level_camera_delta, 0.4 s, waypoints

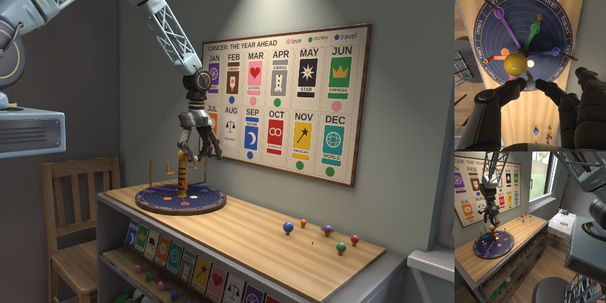R -111 231 1246, 0 100 0, 76 0 65, 15, tips 0 -20 175, 30 95 176, 0 19 178, -30 95 176. Camera 1301, 1 16 99, 100 -5 0

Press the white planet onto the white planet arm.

R500511500500500500485t500526488i500500500m500460478r500501500
